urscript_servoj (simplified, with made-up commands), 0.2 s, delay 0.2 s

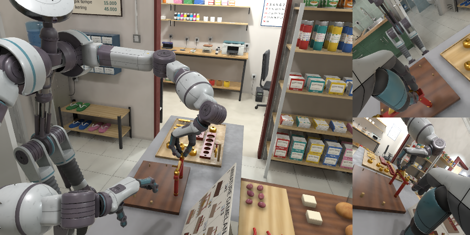R joints 22 50 -3 97 108 -66 -64, 619 -355 994, 22 43 -87, 37 79 49, 119, tips 21 -14 152, 30 130 154, 6 130 154. L joints 101 10 -105 61 125 -101 -131, 687 -21 1012, -1 0 -100, 100 -1 -1, 3, tips 24 -46 152, 33 -68 153, 9 -72 154. Torso joints 544. Base. Camera 909 -969 1620, -24 88 -41, 96 28 4
right: servoj([0.3859, 0.8785, -0.0437, 1.6954, 1.8896, -1.1570, -1.1164])
right: rq_move(0)
right: set_thumb([0.021, -0.014, 0.152])
right: set_index([0.030, 0.130, 0.154])
right: set_middle([0.006, 0.130, 0.154])
left: servoj([1.7623, 0.1788, -1.8310, 1.0593, 2.1736, -1.7636, -2.2926])
left: rq_move(248)
left: set_thumb([0.024, -0.046, 0.152])
left: set_index([0.033, -0.068, 0.153])
left: set_middle([0.009, -0.072, 0.154])
set_torso([0.544])
set_base([0.000, 0.000, 0.0000])

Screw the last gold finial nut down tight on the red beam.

right: servoj([0.3850, 0.8796, -0.0422, 1.6992, 1.8894, -1.1556, -1.1145])
right: set_middle([0.006, 0.130, 0.155])
left: servoj([1.7688, 0.1865, -1.8282, 1.0780, 2.1669, -1.7601, -2.2788])
left: rq_move(247)
left: set_thumb([0.024, -0.045, 0.152])
left: set_index([0.033, -0.069, 0.153])
